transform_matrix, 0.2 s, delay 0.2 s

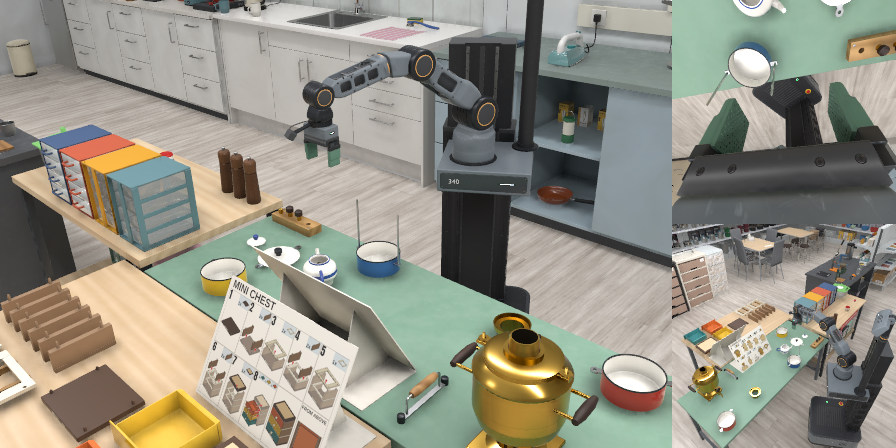R 487 -395 1083, 0 0 -100, -52 -85 0, 86. Base. Camera 2273 201 1816, -85 -27 -45, -28 96 -6
matrix: 0.855 -0.519 0.002 0.487 -0.519 -0.855 0.002 -0.395 0.001 -0.003 -1.000 1.083; gripper: 0.086
base: 0.000 0.000 0.000

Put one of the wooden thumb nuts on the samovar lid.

matrix: 0.854 -0.521 0.002 0.426 -0.521 -0.854 0.002 -0.439 0.000 -0.003 -1.000 1.031; gripper: 0.039
base: 0.000 0.000 -0.001
